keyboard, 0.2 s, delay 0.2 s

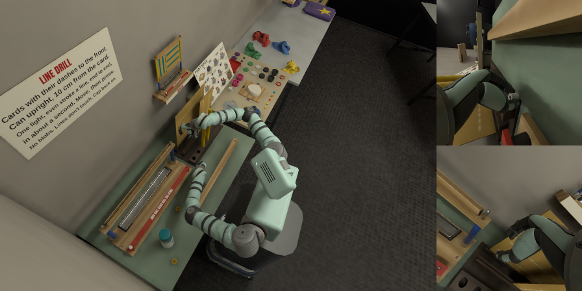R -79 1195 832, -7 99 -8, -88 -2 48, 38, tips 12 14 104, 17 65 105, 3 65 105. L 9 1452 759, -45 82 35, -62 0 -79, 12, tips 13 -27 104, 18 -53 105, 3 -51 105. Base. Camera 1481, 8 84 54, 100 -10 0

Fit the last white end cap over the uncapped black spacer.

L> d16 r9 s5 q6 l4 x12
